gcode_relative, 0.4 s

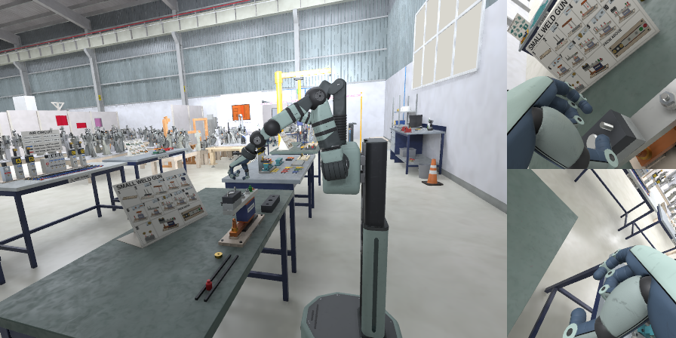R 509 -409 314, 0 0 -100, 98 -20 0, 26, tips 13 13 91, 13 66 91, 5 37 62, -8 34 55. L 465 314 257, 1 0 -100, -100 -5 -1, 19, tips 13 -17 91, 14 -60 92, 5 -37 62, -8 -34 55. Base. Camera 50 1348 518, 31 -93 -19, -95 -31 -6

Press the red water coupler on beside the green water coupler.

T1 G91 G1 X0.3 Y-0.2 Z-0.2 A0.0 B0.0 C0.0 S25.9
T2 G91 G1 X-7.0 Y90.4 Z-7.1 A-0.3 B0.1 C16.8 S18.7
